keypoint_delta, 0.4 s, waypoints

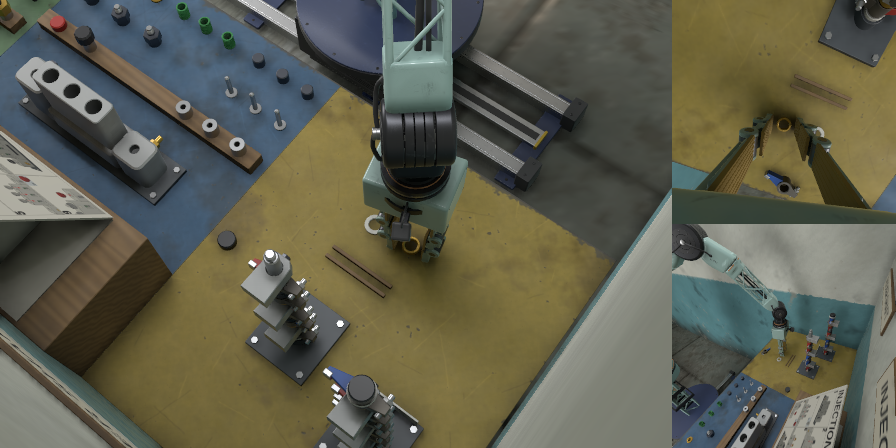R 47 1197 493, 0 100 0, -92 0 40, 44. Camera 1223, -5 91 40, 100 6 0

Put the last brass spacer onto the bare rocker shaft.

R501500500474501511523501489
